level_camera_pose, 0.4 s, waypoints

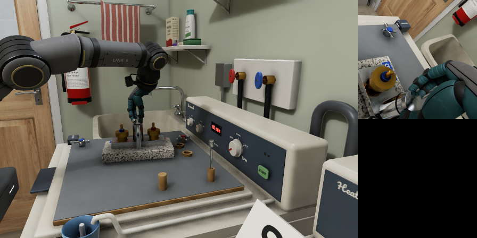R -133 200 778, 4 100 -6, -57 7 82, 25, tips 13 20 104, 21 58 105, 5 58 105. Base. Camera 335, 0 25 97, 100 0 0
R467550445504600494443507582025t500500500i500500500m500500500 B500500500

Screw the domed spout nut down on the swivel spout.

R467550445498600493533507594010t502515496i499492499m500492498
